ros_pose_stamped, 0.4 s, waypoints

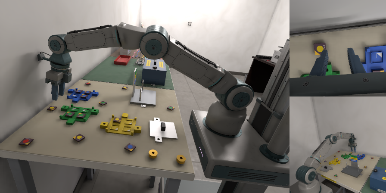R 792 9 50, 19 -1 -98, -3 -100 0, 38. Camera 403 645 393, 2 -90 -43, -99 -7 10
pose: {position: {x: 0.7921, y: 0.0087, z: 0.0503}, orientation: {x: 0.995, y: -0.016, z: 0.096, w: 0.003}}
gripper: {position: 0.0381}

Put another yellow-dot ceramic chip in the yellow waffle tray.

pose: {position: {x: 0.8010, y: 0.0499, z: 0.0353}, orientation: {x: 0.992, y: -0.021, z: 0.121, w: 0.002}}
